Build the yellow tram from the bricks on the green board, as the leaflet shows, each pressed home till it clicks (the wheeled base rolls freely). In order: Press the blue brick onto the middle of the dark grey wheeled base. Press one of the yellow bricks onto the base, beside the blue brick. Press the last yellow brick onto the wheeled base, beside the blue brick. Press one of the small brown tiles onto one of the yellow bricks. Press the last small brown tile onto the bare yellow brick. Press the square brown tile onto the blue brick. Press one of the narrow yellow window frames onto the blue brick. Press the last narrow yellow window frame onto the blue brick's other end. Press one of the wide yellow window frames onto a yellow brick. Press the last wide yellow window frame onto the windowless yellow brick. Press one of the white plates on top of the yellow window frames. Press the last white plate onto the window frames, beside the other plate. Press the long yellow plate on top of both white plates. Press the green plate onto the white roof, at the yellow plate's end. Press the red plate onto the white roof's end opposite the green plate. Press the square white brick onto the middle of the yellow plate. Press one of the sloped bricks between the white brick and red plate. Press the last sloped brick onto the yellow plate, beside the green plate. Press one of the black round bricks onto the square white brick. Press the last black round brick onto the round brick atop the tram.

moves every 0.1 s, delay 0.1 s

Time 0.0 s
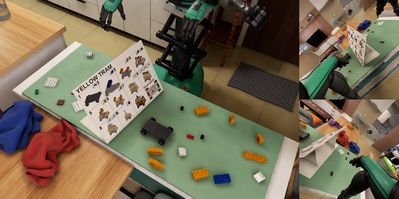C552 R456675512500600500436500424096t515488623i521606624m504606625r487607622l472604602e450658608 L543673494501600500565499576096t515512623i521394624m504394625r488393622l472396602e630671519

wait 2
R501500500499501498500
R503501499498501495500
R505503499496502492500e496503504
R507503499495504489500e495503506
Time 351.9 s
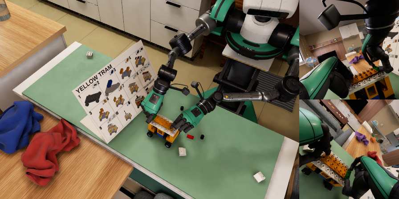C552 R502725406492599508448503414018t518524607i517568608m506545562r490543555l478542550e537700501 L522722391436573478547561565000t521456580i517453624m506456574r490460566l478461559e649703429

Rm500499502r500499501l500499501
Rt499500500i499502500m500499506r500499502l501497503
R500499500r500499505l500499504 Li499498501
R500495500m500500506r500499504l500499503
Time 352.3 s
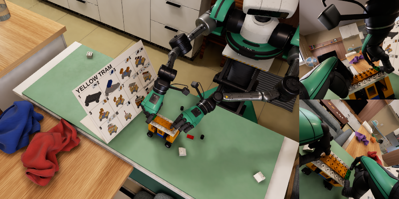C552 R502725406492599508448503414020t517523607i517571608m506544567r490542558l478540553e537700501 L522722391436573478547561565000t521456580i517453624m506456574r490460566l478461559e649703429

R500491500t500503500i500497500m500500507r500498508l501499507
R501493500t501505500i501495500
R501498500499501500500i501495500
Rt500503500i501495500m500500501
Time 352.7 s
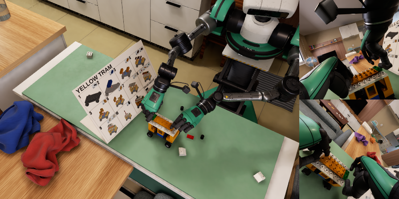C552 R502722406492599508448502415014t518527607i517567608m506544574r490540565l479539560e537700501 L522722391436573478547561565000t521456580i517452625m506456574r490460566l478461559e649703429

R500500500499501500500i501495500
R500500500499501500500t500501500i501495500 Li499500500
R500500500499501501500t500502500i500495500 Li500501500
Rt500503500i500495500
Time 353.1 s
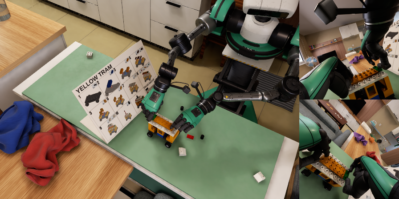C552 R502722406492599506447501415009t518529607i518561608m506544574r490540566l479539560e536700502 L522722391436573478547560565000t521456580i517452625m506456574r490460566l478461559e649703429

R500500500499501500500t500504500i500495500 Li499500500
R500500500499501500500t500504500i501495500
R500501500499501500500t500504500i501494500
R500503500t500504499i501495499
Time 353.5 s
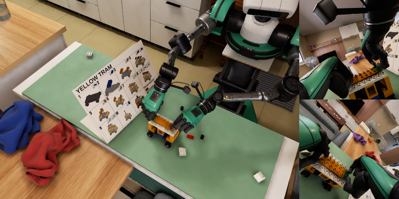C552 R502722406491600505446500416001t518533607i519555608m506544574r490540566l479539560e536701502 L522722391436573478547560565000t521456580i517452625m506456574r490460566l478461559e649703429

R500506500t500504499i500496499
R500507500
R499508500t500503500
R499510500t500503501
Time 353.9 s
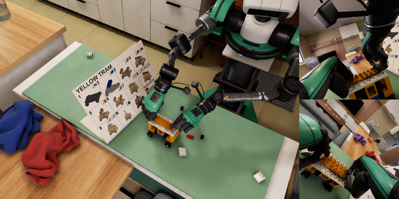C552 R502724405491600504445499416000t518537606i519551607m506544574r490540566l479539560e536702503 L522722391436573478547561565000t521456580i517452625m506456574r490460566l478461559e649703429

R499511500
R499513501t500504501
R499515501
Rt500503501 Li500501500
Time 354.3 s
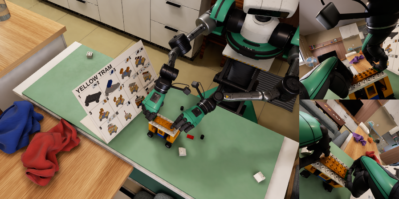C552 R502724406491600503445498416000t517540606i519552606m506544574r490540566l479539560e536703503 L522722391436573478546561565000t521456580i517451625m506456574r490460566l478461559e649703429

Rt500499500i499501501
R498513500t501502499i500498500m500500499r500500499l500501499
R498510500t501505497i501495498m500500497r500500497l500500497
Rt501508496i501493498l501500497
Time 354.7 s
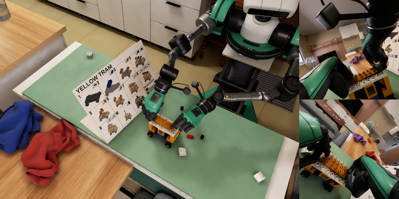C552 R502724405491600503445498416000t517540605i520551605m506544573r490540565l479539559e536703503 L522722391436573478547561565000t521456580i517451625m506456574r490460566l478461559e649703429

Ri501494498m500500497r500500497l501500497
Rm500500497r500500497l501501497 Li500501499
Rm500500497 Li500502499
Rm500500497r500500497l500500498 Li500501500
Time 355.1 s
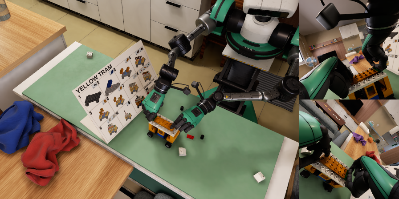C552 R502724405491600503445498416000t517540604i520551605m506544569r491540561l480540555e536703503 L522722391436573478546561565000t521456580i517452624m506456574r490460566l478461559e649703429

R499509501m500500497r499500497l500500498 Li499498501
Rm500500497l500500498 Li500499500
Rm500500497r500501498l500501498 Li500502499
Rm500500497 Li500503499
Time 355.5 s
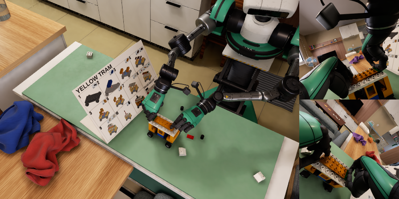C552 R502724405491600503445498416000t517541604i520551605m507544565r490540558l479540553e536703503 L522722391436573478547561565000t521456580i517451625m506456574r490460566l478461559e649703429

R499501499500500500500r500501499l500501499 Li500504499
Rm500501498r499501499l500501499 Li501504499
Rt501507497r499501499 Li500502499
Rt501507496r500501499l500501499 L500501500
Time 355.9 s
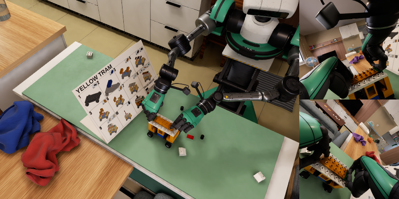C552 R502724405491600503445498416000t517541605i519551606m507545563r490541557l478541552e536703503 L522722391436573478547561565000t521456580i517453624m506456574r490460566l478461559e649703429

Ri501495497r500502499
R500499500t501506496r500501500
R499491501t501502498i501499499m500499503r500499502l500499501
R499479502500500499500t500497500i500505501m500499504r500498506l501497504
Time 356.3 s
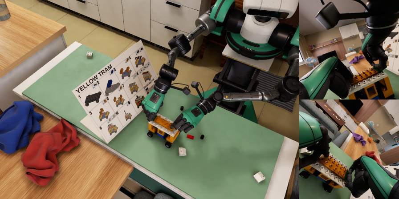C552 R502723405491600503445498416000t517541605i520551606m507545563r490542557l478542551e536702503 L522722391436573478547561565000t521456580i517454624m506456574r490460566l478461559e649703429

R498467507t500494501i499508502m500499510l500499506 Li500499500
R500467515499500498500i499507502m500499509l500499504
R509481529499500498500r500500502l500500502
R517497540500500498500t500499501r500500502l500500502
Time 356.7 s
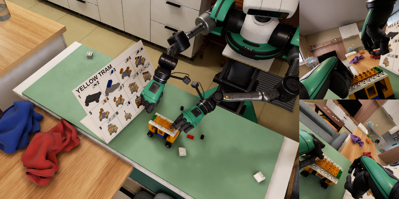C552 R503711412494600502445498416001t517535606i519559608m507543573r490541562l478540556e532700507 L522722391436573478546561565000t521456580i518454624m506456574r490460566l478461559e649703429

R521507544500500497500i500499500r500500502
R523512543t500501500r500500502e485523540
R523514542500500497500t500501500r500500502l501500501 Li499498501
R522513541500500497500r500500502 L500498500
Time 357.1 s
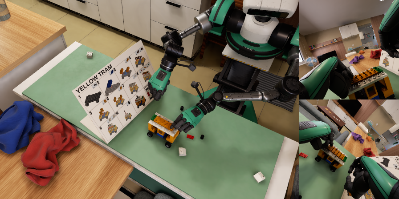C552 R512715431496600501445499416000t517536606i519558608m507543574r490540565l478540558e526711524 L522722391436573478547561565000t521456580i517454624m506456574r490460566l478461559e649702429

R521512538500499497500t500501500 L500490500
R518511533l500499501 L504480500501499498500
R513508524501500498500 L516473501502497494500
R509505516501500498500 L528474503503495491500i500499500
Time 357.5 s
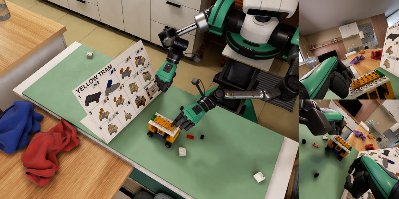C552 R519719445499600500446499416000t517536606i519558608m507543574r490540566l479539559e524716537 L525715391439576477547558566000t521456580i517453624m506456574r490460566l478461559e651698427

R505503508 L539483503504494489500e526479486
L545492503505494488500e530483487
L548497503506493488500i500498501e531487489
L548498504506493488500i500498501e530489491
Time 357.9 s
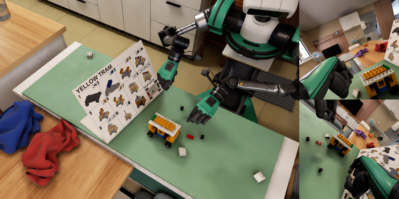C552 R521720447500600501446501416000t518536606i519558608m507543574r490540566l478539559e523716539 L544710392454586478549545575000t521456580i518454624m506456574r490460566l478461559e663691421

R501500500 L548500504506494488500e529490492
L548499503506494488500e528490494
L548499502507494488500e527491496
L548499502507493489500e526491498
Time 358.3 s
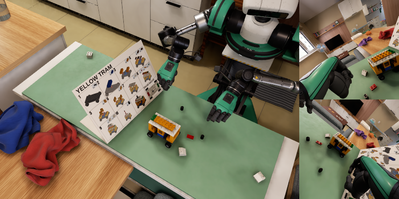C552 R521720446500600501446501416000t518536606i519558608m507543574r490540566l478539559e523716539 L565710394471594482548530582000t521456580i518452625m506456574r490460566l478461559e676687419

L548500503507493489500e526492499
L548499503507494489500
L548501502508494489500
L546503501508493490500
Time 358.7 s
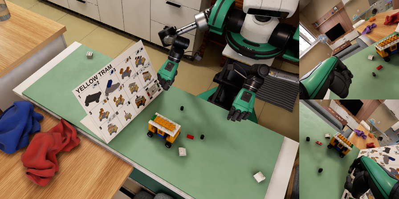C552 R521720447500600501446501416000t518536606i519558608m507543574r490540566l478539559e524716539 L586710396487599490543515589000t521456580i518452625m506456574r490460566l478461559e687684419

L542505501507494491500
L534508502506495492500
L521512501505496493500
L509513500504497495500
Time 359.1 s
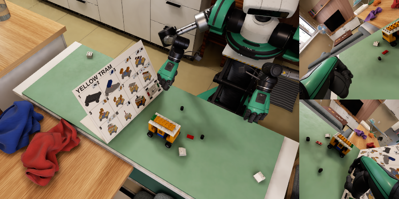C552 R521720447500600501446501416000t518536606i519558608m507543574r490540566l478539559e523716539 L601714396498600498537502593000t521456580i518452625m506456574r490460566l478461559e695685419

L503508499
hold
hold
hold
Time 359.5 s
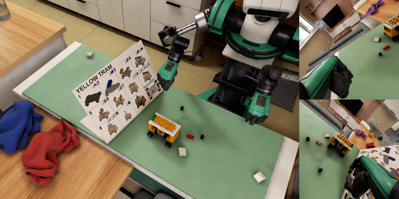C552 R521720447500600501446501416000t518536606i519558608m507543574r490540566l478539559e523716539 L601716396500600500536500593000t521456580i518452625m506456574r490460566l478461559e695685419

Lt500500501i499499501
Lt500500511i498488503
Lt497512533i497471504
Lt495539543i498452501l501500500
Lt495551532i499454497
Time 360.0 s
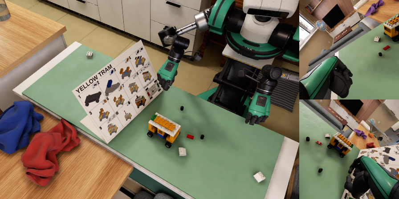C552 R521720447500600501446501416000t518536606i519558608m507543574r490540566l478539559e523716539 L601716396500600500536500593000t520459602i515435628m506456574r490460566l478461559e695685419

Lt497543512
Lt499524499i501485496
Lt499510497
Li500497499
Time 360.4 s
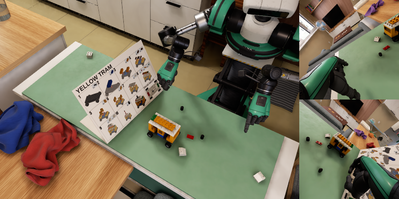C552 R521720447500600501446501416000t518536606i519558608m507543574r490540566l478539559e523716539 L601716396500600500536500593068t515509624i515397625m506456574r490460566l478461559e695685419

hold
hold
hold
R500498500 L500499501
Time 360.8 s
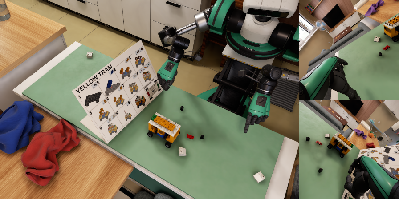C552 R521720447500600501446501416000t518536606i519558608m507543574r490540566l478539559e523716539 L601716396500600500536500593072t515512623i515395624m506456574r490460566l478461559e695685419

R500494501 L500494501
R500488501499500500500e503491501 L501487501499500501500e499498502
R501482501e506484502 L501481501e499495505
R501476501e508478501 L501476502e498489507
